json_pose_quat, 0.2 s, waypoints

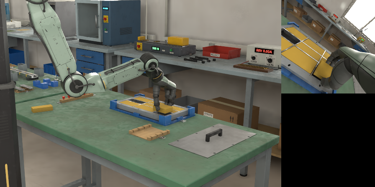R 652 -63 71, 0 0 -100, 98 20 0, 51, tips 19 21 149, 30 91 150, 8 92 150, -13 52 67. Base. Camera -479 -1552 624, 54 80 -26, 83 -56 0
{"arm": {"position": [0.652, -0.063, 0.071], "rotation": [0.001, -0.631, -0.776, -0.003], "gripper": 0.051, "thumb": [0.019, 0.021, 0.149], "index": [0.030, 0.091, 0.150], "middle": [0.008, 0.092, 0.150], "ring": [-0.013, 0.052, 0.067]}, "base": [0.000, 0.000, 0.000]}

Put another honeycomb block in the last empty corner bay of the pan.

{"arm": {"position": [0.651, -0.063, 0.067], "rotation": [-0.001, -0.631, -0.776, -0.002], "gripper": 0.036, "thumb": [0.020, 0.037, 0.146], "index": [0.030, 0.083, 0.148], "middle": [0.008, 0.084, 0.148]}}
